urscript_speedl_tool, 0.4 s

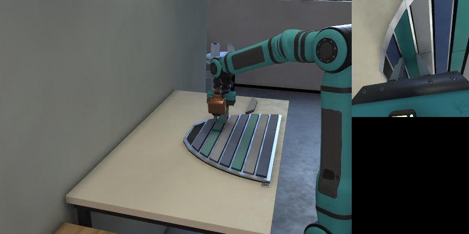R 183 611 1501, 0 100 0, 95 0 -30, 32. Camera 1449, 0 37 93, 100 1 0

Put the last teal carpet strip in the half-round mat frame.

speedl(in_tool([0.001, -0.001, 0.012, 0.00, 0.00, 0.00]), a=5)
rq_move(204)
